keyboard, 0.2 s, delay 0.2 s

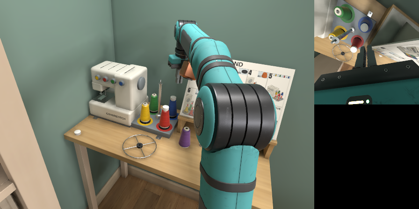R 118 373 853, -2 100 5, 95 0 31, 6. Base. Camera 632, 2 51 86, 100 -4 0

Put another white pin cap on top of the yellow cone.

> d19 f27 s30 i5 e4 j1 z37
